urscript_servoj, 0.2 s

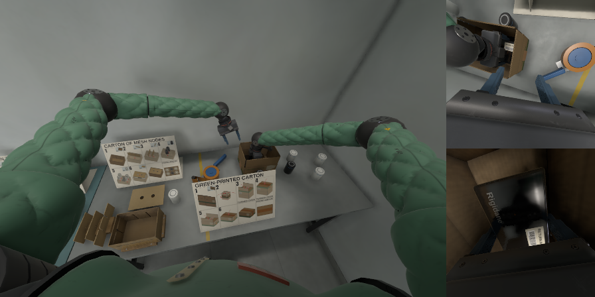R joints 78 29 -117 82 82 -56 -45, 804 -151 843, 0 0 -100, -98 -22 0, 100. L joints 83 30 -104 91 100 -57 -113, 796 1 1040, -9 -37 -93, -21 92 -34, 66. Torso joints 916. Base. Camera 149 6 1673, 67 6 -74, 9 -100 0
servoj([1.3577, 0.5121, -2.0494, 1.4352, 1.4283, -0.9696, -0.7788]) # right
rq_move(24) # right
servoj([1.4420, 0.5283, -1.8098, 1.5922, 1.7401, -0.9885, -1.9788]) # left
rq_move(101) # left
set_torso([0.916])
set_base([0.000, 0.000, 0.0000])

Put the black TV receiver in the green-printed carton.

servoj([1.3254, 0.4979, -2.0463, 1.3982, 1.4152, -0.9526, -0.7885]) # right
rq_move(42) # right
